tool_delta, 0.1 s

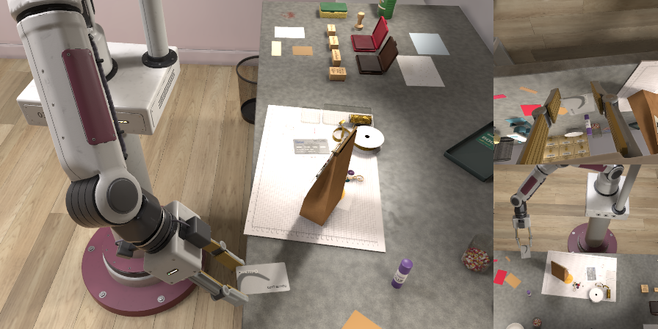R -20 627 350, 57 82 5, -10 1 100, 53. Camera 1444, 0 71 70, 100 0 0

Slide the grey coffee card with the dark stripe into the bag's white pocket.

R483547476497510469496
